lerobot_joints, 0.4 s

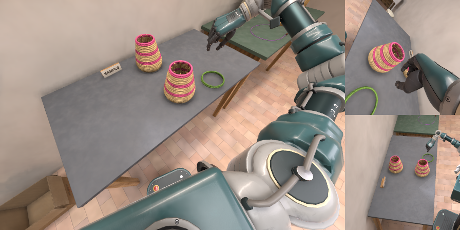R joints 85 74 -66 75 125 -87 -84, 527 -396 243, 28 7 -96, 9 99 10, 19, tips 15 23 124, 15 71 125, 6 43 74, -10 41 65, -22 40 59. Torso joints 631. Base. Camera 115 -31 536, 47 -19 -86, -38 -93 0
{"j1.pos": 84.8, "j2.pos": 74.4, "j3.pos": -66.2, "j4.pos": 75.1, "j5.pos": 124.5, "j6.pos": -87.3, "j7.pos": -84.1, "grip.pos": 20, "thumb_x.pos": 15.1, "thumb_y.pos": 23.0, "thumb_z.pos": 124.5, "index_x.pos": 15.1, "index_y.pos": 70.8, "index_z.pos": 125.2, "middle_x.pos": 6.3, "middle_y.pos": 43.1, "middle_z.pos": 73.8, "ring_x.pos": -9.9, "ring_y.pos": 40.8, "ring_z.pos": 65.3, "little_x.pos": -21.6, "little_y.pos": 40.1, "little_z.pos": 58.6, "t1.pos": 631.3, "forward.pos": 0.0, "left.pos": 0.0, "turn_left.pos": 0.0}

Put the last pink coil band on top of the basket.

{"j1.pos": 86.7, "j2.pos": 73.7, "j3.pos": -66.4, "j4.pos": 69.8, "j5.pos": 124.0, "j6.pos": -91.4, "j7.pos": -86.9, "grip.pos": 34, "thumb_x.pos": 15.1, "thumb_y.pos": 14.2, "thumb_z.pos": 124.4, "index_x.pos": 15.2, "index_y.pos": 79.1, "index_z.pos": 125.1, "middle_x.pos": 6.2, "middle_y.pos": 43.9, "middle_z.pos": 74.5, "ring_x.pos": -9.9, "ring_y.pos": 40.5, "ring_z.pos": 65.1, "little_x.pos": -21.7, "little_y.pos": 39.3, "little_z.pos": 59.3, "t1.pos": 628.9, "forward.pos": 0.0, "left.pos": 0.0, "turn_left.pos": 0.0}
